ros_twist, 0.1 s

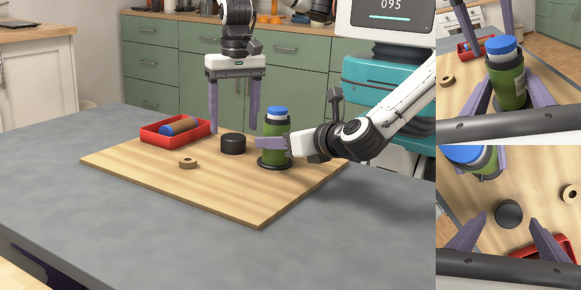R 480 -196 73, 0 0 -100, 87 -50 0, 84. L 476 -87 64, -26 -92 -31, -96 27 0, 57. Base. Camera 1311 499 431, -70 -62 -35, -67 74 1

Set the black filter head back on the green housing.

right_twist: {linear: {x: 0.001, y: 0.000, z: -0.024}, angular: {x: 0.04, y: 0.00, z: 0.01}}
right_gripper: {position: 0.074}
left_twist: {linear: {x: 0.000, y: 0.000, z: 0.000}, angular: {x: 0.00, y: 0.00, z: 0.00}}
left_gripper: {position: 0.047}
cmd_vel: {linear: {x: 0.000, y: 0.000}, angular: {z: 0.00}}
